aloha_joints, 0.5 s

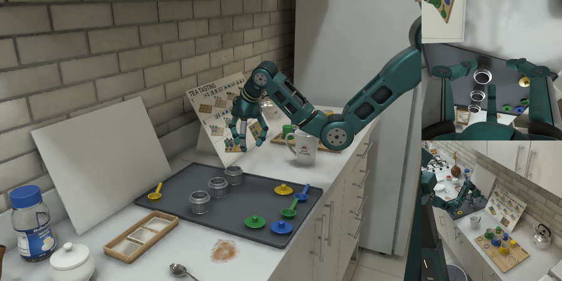R joints 35 33 103 -19 -99 -159, 462 -306 115, 1 -1 -100, -44 90 -2, 62, tips 0 -40 153, 34 20 153, -34 20 152. Torso joints 722. Base. Camera 899 746 539, -27 -90 -34, -95 30 -5
[0.605, 0.579, 1.799, -0.326, -1.721, -2.783, 0.42, 0.000, -0.040, 0.153, 0.034, 0.020, 0.153, -0.034, 0.020, 0.152, 0.722, 0.000, 0.000, 0.000]

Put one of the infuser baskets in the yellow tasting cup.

[0.489, 0.608, 1.599, -0.322, -1.571, -2.733, 0.42, 0.000, -0.040, 0.152, 0.034, 0.020, 0.152, -0.034, 0.020, 0.152, 0.722, 0.000, 0.000, 0.000]
